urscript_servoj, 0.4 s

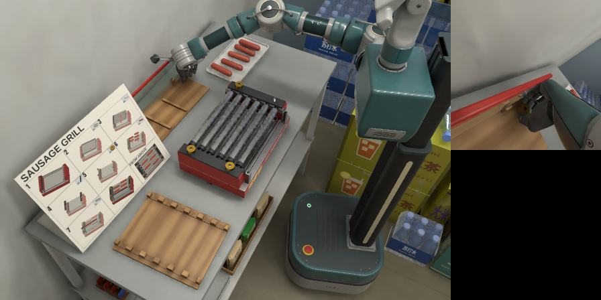R joints 92 20 -125 49 -102 78 -65, 701 -272 26, 1 0 -100, 16 -99 0, 19, tips 15 32 123, 21 66 125, 4 67 125, -12 62 122, -27 65 109. Torso joints 624. Base. Camera 382 955 1196, 8 -61 -79, -99 -13 1
servoj([1.6078, 0.3543, -2.1848, 0.8613, -1.7735, 1.3689, -1.1264])
rq_move(203)
set_thumb([0.015, 0.032, 0.123])
set_index([0.021, 0.066, 0.125])
set_middle([0.004, 0.067, 0.125])
set_ring([-0.012, 0.062, 0.122])
set_little([-0.027, 0.065, 0.109])
set_torso([0.624])
set_base([0.000, 0.000, 0.0000])

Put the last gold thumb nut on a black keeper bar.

servoj([1.6250, 0.3630, -2.1835, 0.8809, -1.7721, 1.3806, -1.1260])
rq_move(243)
set_thumb([0.016, 0.042, 0.120])
set_index([0.020, 0.058, 0.123])
set_middle([0.004, 0.062, 0.124])
set_ring([-0.012, 0.061, 0.122])
set_little([-0.027, 0.064, 0.109])
set_base([0.000, 0.000, -0.0004])
